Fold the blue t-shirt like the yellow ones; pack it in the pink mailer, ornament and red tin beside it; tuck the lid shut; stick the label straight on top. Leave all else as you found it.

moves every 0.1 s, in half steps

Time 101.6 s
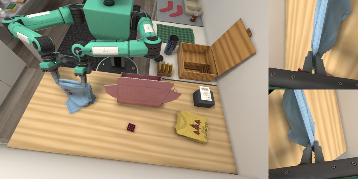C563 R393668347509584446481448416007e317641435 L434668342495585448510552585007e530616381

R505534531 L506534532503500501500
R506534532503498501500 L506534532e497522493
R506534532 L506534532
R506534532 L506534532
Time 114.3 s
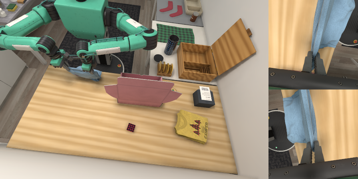C563 R396683379518598499489501401007e300647410 L437683374500600501511499599007e528621401

R496536469509498500500 L496536467508500498500
R496536467509498500500 L496538469508500498500
R496536467508498498500 L496536467508500498500
R497536466508498498500 L496536467509500500500
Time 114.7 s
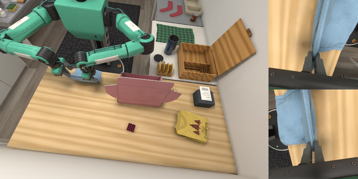C563 R395691371518598507491508401007e302652409 L437690366501600508511492599007e524627397

R497536466506498499500 L496536467509498500500
R496536469506498499500 L496538467508498498500e461530474
R496536469509500500500 L495538469508500498500e460526475
R496536467509500500500 L494536468508500498500
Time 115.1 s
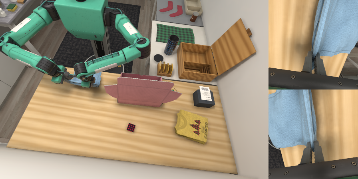C563 R394698363519597513491515401007e305656408 L435698358502599515511485598007e519631394

R496538467508498498500 L496536467508500498500
R496538467508498498500 L496536467508500498500
R497534466508498498500 L496536467508500498500
R497530466508498498500 L497532466506500499500
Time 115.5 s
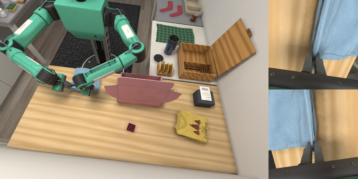C563 R393706355519596520493522403007e310660406 L435706350503597522510478597007e513637390

R496526469506500499500 L496526469506500499500
R497520470504500500500 L496520471504500500500
R496514478 L497514479
R498510486 L498510486502500499500
